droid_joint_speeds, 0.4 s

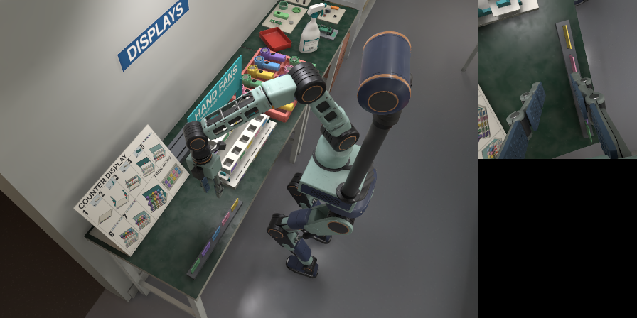R joints -51 27 -6 88 8 71 135, 354 381 183, -13 0 -99, -99 3 13, 42. Torso joints 292. Base. Camera -27 914 1266, 27 -52 -81, -89 -46 0

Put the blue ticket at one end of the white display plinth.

[-0.27, 0.34, -0.01, -0.07, 0.08, -0.28, 0.21, 0.70, -0.001, 0.000, 0.000, 0.000]
